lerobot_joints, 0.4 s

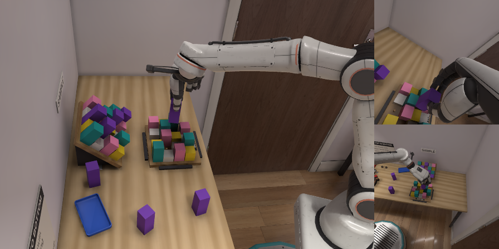R joints 14 20 91 -61 68 66, 652 -265 195, 0 -3 -100, 21 -98 3, 30, tips 21 39 176, 34 90 178, 9 90 178, -14 60 79, -31 60 72. Torso joints 457. Base. Camera 512 641 892, 8 -75 -66, -97 -20 12
{"j1.pos": 13.6, "j2.pos": 20.4, "j3.pos": 91.0, "j4.pos": -60.7, "j5.pos": 67.5, "j6.pos": 65.6, "grip.pos": 22, "thumb_x.pos": 21.4, "thumb_y.pos": 39.1, "thumb_z.pos": 176.2, "index_x.pos": 34.1, "index_y.pos": 90.0, "index_z.pos": 177.6, "middle_x.pos": 8.7, "middle_y.pos": 90.0, "middle_z.pos": 177.7, "ring_x.pos": -14.0, "ring_y.pos": 59.9, "ring_z.pos": 79.4, "little_x.pos": -31.2, "little_y.pos": 59.9, "little_z.pos": 72.0, "t1.pos": 456.9, "forward.pos": 0.0, "left.pos": 0.0, "turn_left.pos": 0.0}

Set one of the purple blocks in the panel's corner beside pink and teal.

{"j1.pos": 22.4, "j2.pos": 17.9, "j3.pos": 96.3, "j4.pos": -54.4, "j5.pos": 51.5, "j6.pos": 56.9, "grip.pos": 11, "thumb_x.pos": 24.3, "thumb_y.pos": 71.7, "thumb_z.pos": 165.3, "index_x.pos": 31.7, "index_y.pos": 74.5, "index_z.pos": 172.7, "middle_x.pos": 7.9, "middle_y.pos": 74.4, "middle_z.pos": 171.5, "ring_x.pos": -14.2, "ring_y.pos": 60.2, "ring_z.pos": 79.2, "little_x.pos": -30.7, "little_y.pos": 59.9, "little_z.pos": 71.8, "t1.pos": 456.9, "forward.pos": 0.1, "left.pos": -0.2, "turn_left.pos": 0.0}
